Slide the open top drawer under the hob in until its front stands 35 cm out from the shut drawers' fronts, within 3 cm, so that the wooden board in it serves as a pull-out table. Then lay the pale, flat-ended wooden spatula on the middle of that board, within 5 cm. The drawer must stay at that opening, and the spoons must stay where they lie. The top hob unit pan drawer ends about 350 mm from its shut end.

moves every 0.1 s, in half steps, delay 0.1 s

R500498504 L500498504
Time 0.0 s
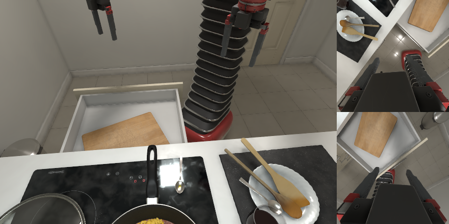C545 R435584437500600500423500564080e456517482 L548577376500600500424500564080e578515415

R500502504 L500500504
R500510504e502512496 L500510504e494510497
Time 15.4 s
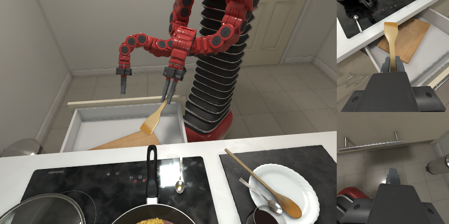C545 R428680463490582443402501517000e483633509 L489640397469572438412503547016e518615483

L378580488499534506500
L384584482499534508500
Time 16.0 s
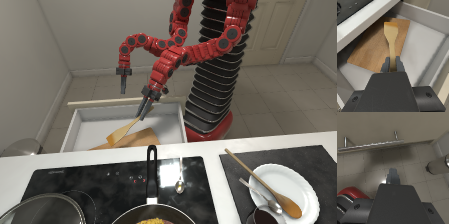C545 R428680463490582443402501518000e483633509 L460661393452571448428502569016e520625468

L467574429501518506500
L490552419500512504500
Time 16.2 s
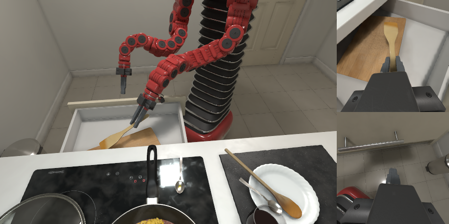C545 R428680463490582443402501518000e483633509 L453669389448570451433502574016e522627459

L507530411500506504500
L513520412
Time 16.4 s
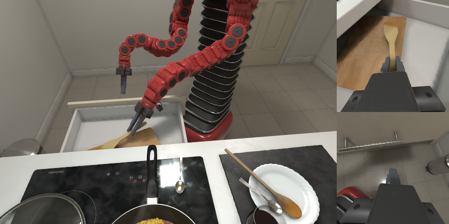C545 R428680463490582443402501518000e483633509 L451674385446570453436501576016e525627449

L516516418e513428388
L518516424e496424404
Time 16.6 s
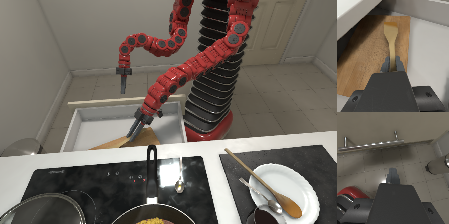C545 R428680463490582443402501517000e483633509 L450677378445569454437501578016e527623440

L518510436502498502500e485442431
L515502450e482470460
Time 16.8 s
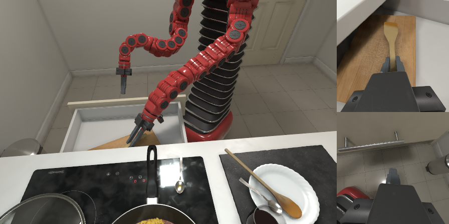C545 R429680463490582443402501517000e483633509 L451680370444569455438501578016e527618432

L509496469
L505494485
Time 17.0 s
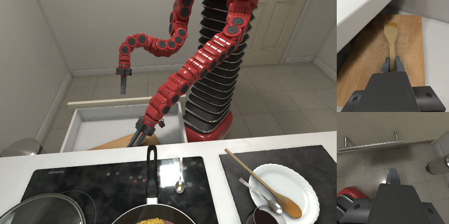C545 R428680463490582443402501517000e483633509 L453681365444570455437499578016e526614427

hold
hold
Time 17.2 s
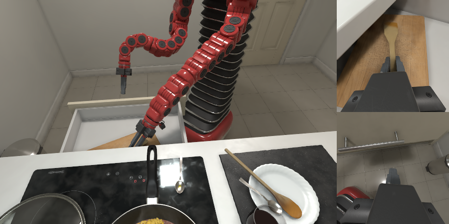C545 R429680463490582443402501517000e483633509 L453681363444570455437499578016e526615427

R502498502 L504496502
hold
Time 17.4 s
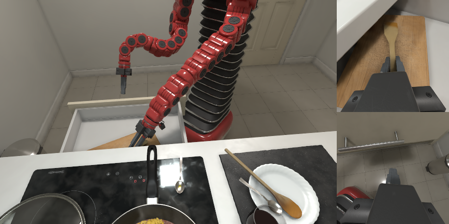C545 R429680463490582443402501517000e483633509 L453681363444569455437499578016e525615427

R502498502500500500540 L504496504500500500528
R500498500500500500540
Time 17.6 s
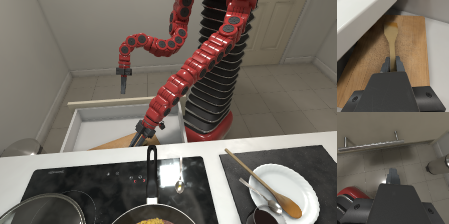C545 R429680463490582443402501517000e483633509 L453681363444569455437499578016e525615427

R500498500500500500540
R500498502500500500540 L502496504
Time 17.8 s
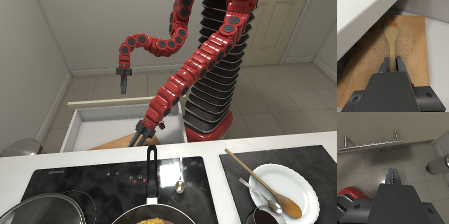C545 R429680463490582443402501517009e483633509 L453681363444570455437499578030e525615427

R502498502500500500528
hold
